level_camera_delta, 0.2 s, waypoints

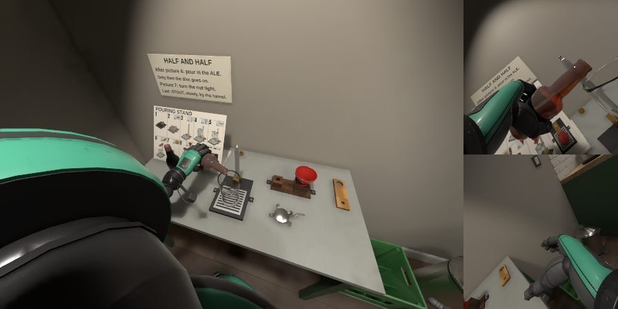R 506 506 30, -13 33 93, 99 1 14, 96, tips 15 -11 124, 21 104 125, 4 104 126, -12 105 122, -28 103 103. L -125 464 472, 35 60 72, -37 80 -48, 49, tips 16 -14 124, 21 -77 125, 4 -79 125, -13 -80 121, -27 -83 109. Base. Head 37 41. Camera 633, -2 69 73, 100 3 0

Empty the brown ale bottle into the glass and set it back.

R501500500500500499499t500500500i500500500m500500500r500500500l500500500 L500499500500500500485t501464491i499521496m500513496r500506499l500499500 B500500500 E499500
